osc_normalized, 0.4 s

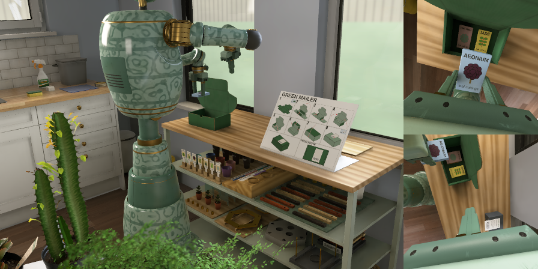R 477 -156 342, 21 9 -97, 98 -6 20, 0. L 416 35 209, 0 -1 -100, -6 -100 1, 55. Base. Camera -1194 -1477 677, 70 65 -31, 67 -74 -4

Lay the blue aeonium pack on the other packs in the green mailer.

[0.002, -0.002, -0.158, 0.000, 0.000, 0.000, 0.99, -0.003, 0.003, -0.158, 0.000, 0.000, 0.000, 0.05, 0.000, 0.000, 0.000]
